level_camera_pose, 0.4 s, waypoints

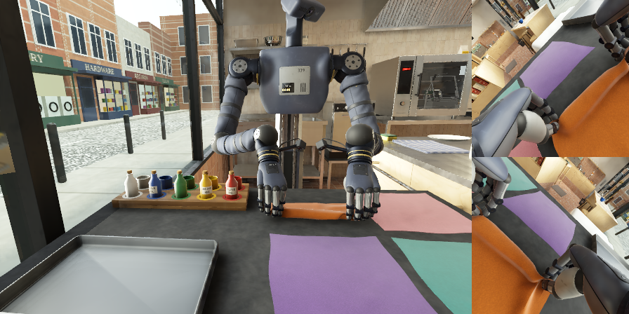R 108 305 623, 0 100 -2, 3 -2 -100, 1, tips 15 36 125, 21 50 126, 4 54 126, -13 53 121, -28 55 110. L 297 303 590, -1 100 -3, 35 3 94, 1, tips 15 -37 124, 21 -53 125, 4 -53 125, -12 -54 122, -28 -56 109. Base. Camera 325, -1 23 97, 100 2 0
R527576406500600498503498400001t500500500i500500500m500500500r500500500l500500500 L574576397499600497535503594001t500500500i500500500m500500500r500500500l500500500 B500500500

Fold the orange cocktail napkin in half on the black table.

R527576406500600498503498400012t500498499i500510499m500506500r500508500l501507499 L575576399499600497535503594016t499506501i500491501m500491500r500490500l500490500
